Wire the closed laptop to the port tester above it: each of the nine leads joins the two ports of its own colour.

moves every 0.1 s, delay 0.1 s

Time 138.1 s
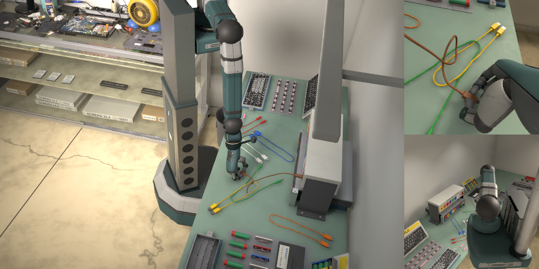C544 R547811518555583506438545436002t518534606i518557608m507545563e528673569

R512498508515528494500
R513498507514529496500
R515499505514529497500
R517499503513530499500
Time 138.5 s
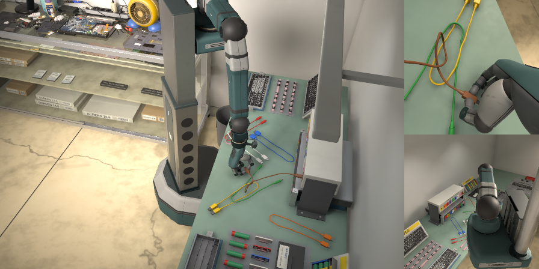C544 R553810521562578498424560477002t518534606i518557608m507545563e533673570

R518499502512530500500
R519500501511531502500
R519501500510531503500
R520501499508531504500
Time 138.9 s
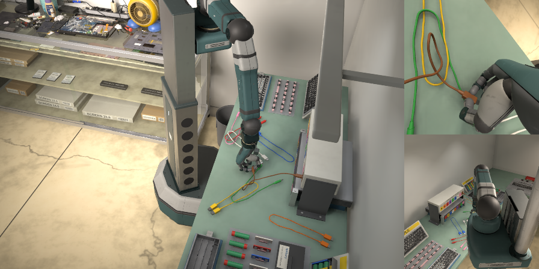C544 R560810521557580484423559523002t518534606i518557608m507545563e539677571

R520502498506531505500
R520502497505532506500
R518503497504529506500
R515505498502522505500
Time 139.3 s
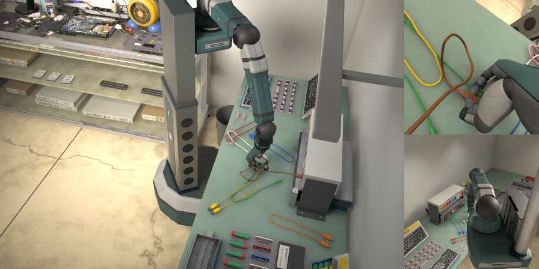C544 R568811520540586469439550561002t518534607i518557608m507545563e546684574

R511506498501514503500
R507506499501507502500
R503505500501503501500
hold
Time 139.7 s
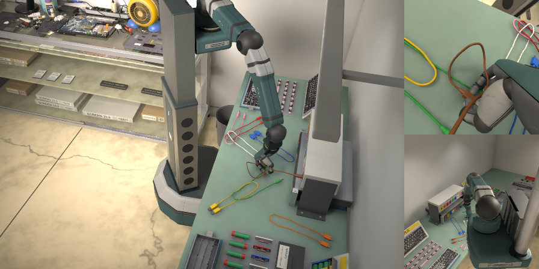C544 R572812519529589465449546573001t519534606i519556608m507545563e548690575

hold
hold
hold
R500502500t500512494i502490494m500500502
